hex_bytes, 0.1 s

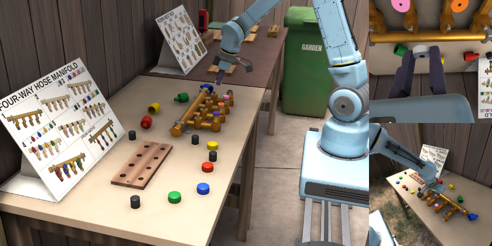R 125 520 1428, -27 96 3, -7 1 -100, 22. Camera 662, 0 44 90, 100 0 0

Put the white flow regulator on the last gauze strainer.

8826F381D8247F3887CEC
